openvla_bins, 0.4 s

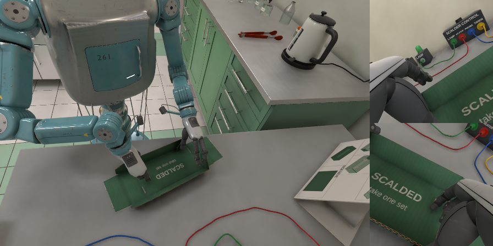R -148 158 736, 2 34 94, 45 84 -31, 46, tips 15 6 121, 17 89 125, 6 44 73. L 22 115 770, -8 93 36, -54 -35 77, 96, tips 15 13 123, 21 -101 126, 5 -106 125. Base. Camera 695, 14 -66 -74

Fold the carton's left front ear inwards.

128 128 128 128 128 128 120 128 128 128 128 128 128 128 128 128 123 119 122 130 128 129 255 128 127 128 128 128 128 128 128 128 128 128 128
